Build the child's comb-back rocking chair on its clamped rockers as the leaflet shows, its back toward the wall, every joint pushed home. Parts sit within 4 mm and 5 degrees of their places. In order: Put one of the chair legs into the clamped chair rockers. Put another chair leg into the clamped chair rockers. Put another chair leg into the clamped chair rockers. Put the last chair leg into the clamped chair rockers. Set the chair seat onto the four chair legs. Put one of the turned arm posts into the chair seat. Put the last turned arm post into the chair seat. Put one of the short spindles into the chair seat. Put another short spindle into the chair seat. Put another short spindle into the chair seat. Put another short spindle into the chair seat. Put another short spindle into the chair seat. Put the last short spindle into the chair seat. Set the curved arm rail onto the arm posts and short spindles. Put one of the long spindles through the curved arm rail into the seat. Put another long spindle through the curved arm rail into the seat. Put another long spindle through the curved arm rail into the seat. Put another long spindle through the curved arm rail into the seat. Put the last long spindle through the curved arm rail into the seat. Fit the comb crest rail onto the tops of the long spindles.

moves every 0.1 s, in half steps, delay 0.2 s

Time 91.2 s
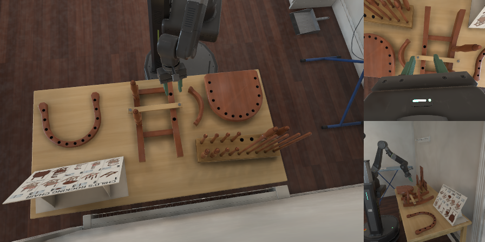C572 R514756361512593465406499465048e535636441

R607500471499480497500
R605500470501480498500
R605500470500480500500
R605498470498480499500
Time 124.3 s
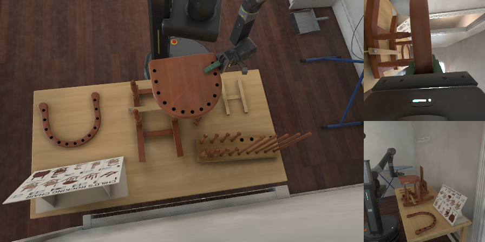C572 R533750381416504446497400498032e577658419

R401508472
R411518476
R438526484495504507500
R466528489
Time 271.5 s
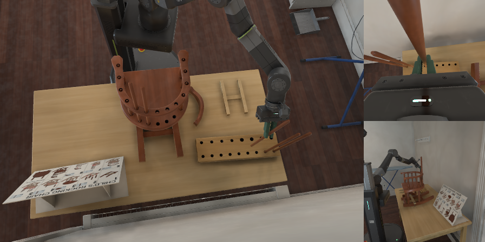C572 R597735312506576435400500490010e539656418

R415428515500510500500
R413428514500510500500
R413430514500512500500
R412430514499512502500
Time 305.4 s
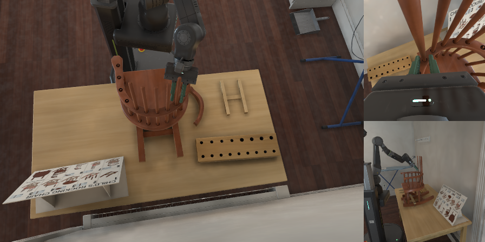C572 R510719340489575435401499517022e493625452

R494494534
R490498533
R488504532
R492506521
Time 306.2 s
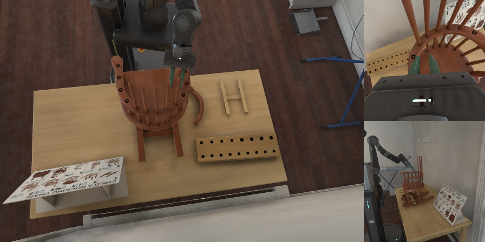C572 R509719351489575435401500517022e490624460

R501486503e499488502
R499470502e500470500
R499456502e500458500
R501448503e499456504
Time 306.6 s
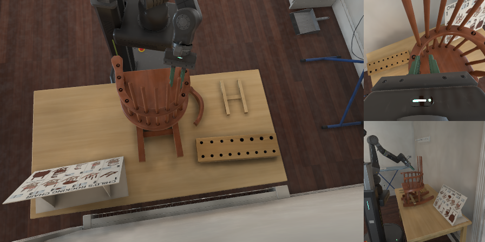C572 R509716351489575435401500517022e490621460

R501448503e498458506
R499456502e499460502
R500462500e501460498
R500462500e501460498
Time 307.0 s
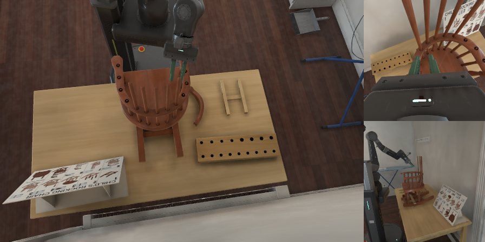C572 R509705351489575435401500517022e489611461

R499462502e501460498
R501472503e503462493
hold
hold
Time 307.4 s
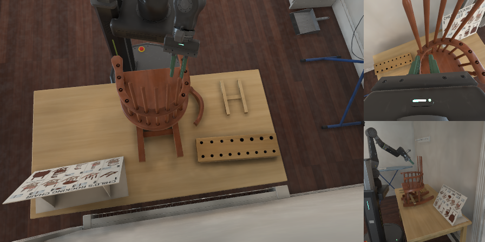C572 R509697351489575435401499517022e490603460

hold
hold
hold
R512520507503500499524
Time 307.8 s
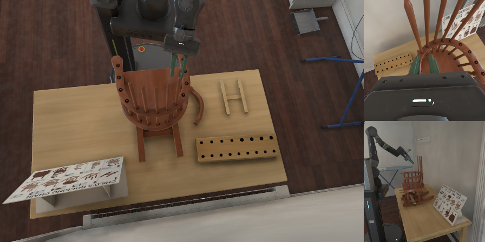C572 R509697351489575435401499517022e490602460

R527544512504498500500
R547560518506496500500
R566564525511496500500
R577560527515496499500
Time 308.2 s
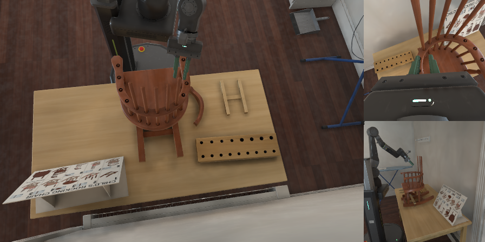C572 R514706353490577437401499515030e493603455

R584556527515496499500
R579560528517494500500
R572568529522492500500
R558580528526492499500
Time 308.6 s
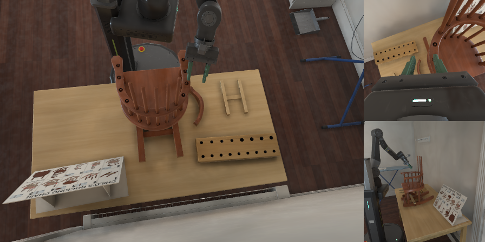C572 R532719359492584446401498512046e504607447

R546588526528492500500
R534594523530490499500
R523598524532490499500
R515598523532490499500
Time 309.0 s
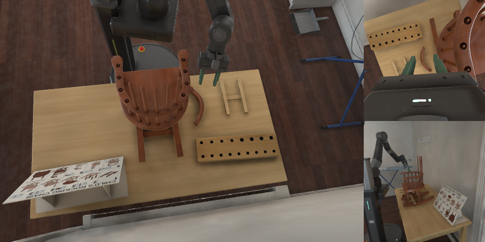C572 R543739364495594465400496505046e517614436

R511598521532490499500
R507598522532490499500
R505598521530490499500
R503598520528490500500
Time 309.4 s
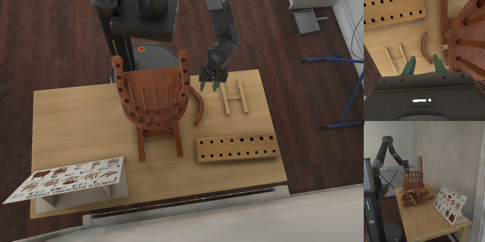C572 R546761368497599489400496496046e528626421

R504598518526492499500
R503598516523494500500
R501596515520494499500
R501596513515494499500
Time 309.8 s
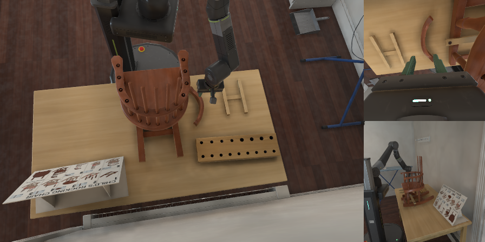C572 R547784372497600509401498489046e537643407

R500592511513496500500
R499572508509496499500
R500548506507498498500
R499524504
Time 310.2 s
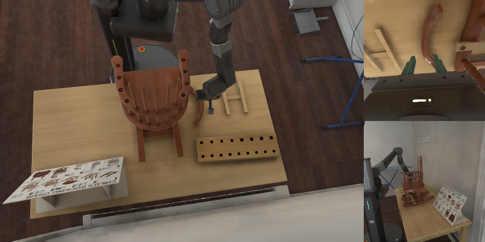C572 R548804374497598519401500485046e543660397

hold
hold
hold
hold
hold
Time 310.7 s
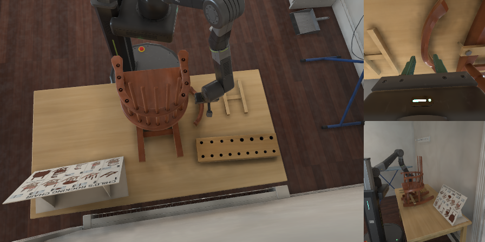C572 R548807375497598521401500485046e543663396

hold
R498496499
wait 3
R498518506
R497536507
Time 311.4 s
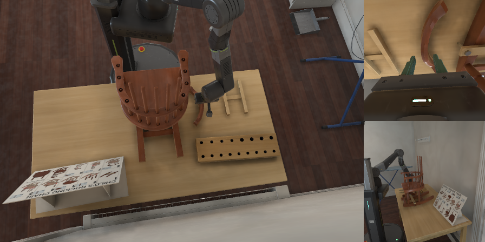C572 R548807374497598521401500485046e543663396

R499546504
R499546502
R499538502
R499526502
